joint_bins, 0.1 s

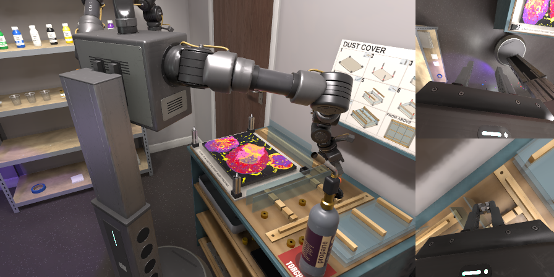R joints 71 66 -109 83 -43 -32 -22, 500 -631 938, 29 -40 -87, -81 -59 0, 24. L joints 142 38 -130 119 -67 32 -54, 452 300 1304, 0 0 -100, -60 -80 0, 50. Torso joints 916. Base. Camera -528 -733 1588, 70 53 -48, 58 -81 -3

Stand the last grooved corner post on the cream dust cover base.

133 133 131 135 119 127 130 34 128 128 128 128 128 128 128 116 128 128 128 128
